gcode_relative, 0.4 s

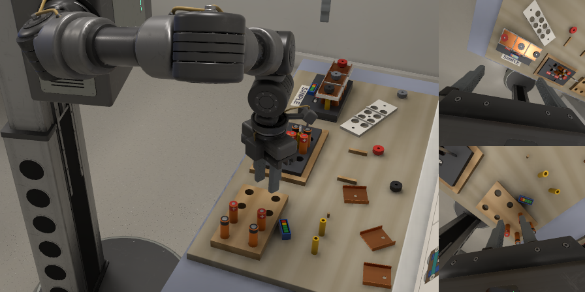R 459 -245 132, 0 0 -100, 71 -70 0, 32. L 546 271 277, 0 0 -100, 0 -100 0, 110. Base. Camera 526 -1225 949, -13 79 -60, 99 16 -1

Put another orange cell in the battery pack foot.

T1 G91 G1 X-4.7 Y-25.4 Z-18.2 A0.3 B0.5 C1.3 S32.2
